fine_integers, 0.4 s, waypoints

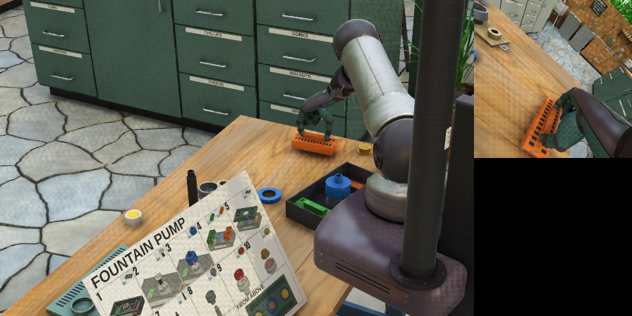R 590 -420 57, 0 0 -100, 94 33 0, 35, tips 16 11 125, 13 79 125, 6 44 68, -10 40 61, -21 40 54. Base. Camera -495 982 1017, 61 -61 -50, -73 -68 -4
59023,-42027,5666,-18154,-25629,8,3500,1596,1148,12465,1302,7946,12506,622,4351,6783,-972,3995,6062,-2059,3972,5447,0,0,0

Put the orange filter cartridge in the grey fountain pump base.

58993,-41926,8160,-18150,-25630,16,1985,1903,5271,11331,1942,3971,11263,623,4353,6349,-972,4095,5762,-2059,3972,5247,-3,5,0
